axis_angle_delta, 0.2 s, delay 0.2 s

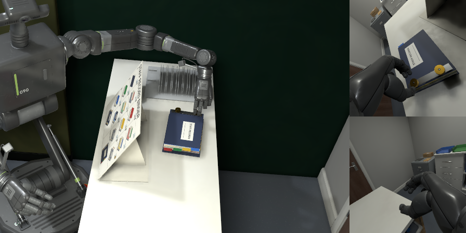R 589 -206 201, 46 71 -53, 89 -35 29, 35, tips 15 22 124, 24 72 125, 7 72 125, -10 40 66, -21 39 60. L 427 570 76, 0 1 -100, -74 67 0, 31, tips 15 -24 124, 23 -70 125, 7 -70 125, -10 -40 66, -21 -39 59. Base. Camera 1427 -524 1383, -53 51 -68, 63 77 9

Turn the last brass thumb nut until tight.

right position: 0.0 0.0 0.0; rotation: 0.54 0.08 -0.84 0.1; gripper: 3.5; thumb: 0.0 0.0 0.0; index: 0.0 0.0 0.0; middle: 0.0 0.0 0.0; ring: 0.0 0.0 -0.1; little: 0.0 0.0 0.0
left position: -0.1 0.1 -0.8; rotation: -0.02 0.01 1.00 6.1; thumb: 0.0 0.0 0.0; index: 0.0 0.0 0.0; middle: 0.0 0.0 0.0; ring: 0.0 0.0 0.0; little: 0.0 0.0 0.0
base: 0.0 0.0 0.0
